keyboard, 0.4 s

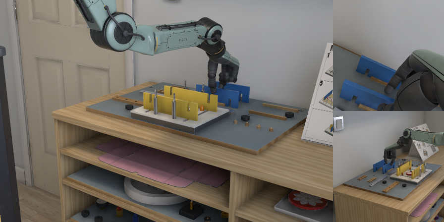R 179 418 1572, -9 98 16, 69 -5 72, 10, tips 19 35 148, 21 77 150, 8 52 89, -13 48 79. Base. Camera 495, 0 31 95, 100 0 0

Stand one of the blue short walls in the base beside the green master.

> f3 x1 index 0 -1 0
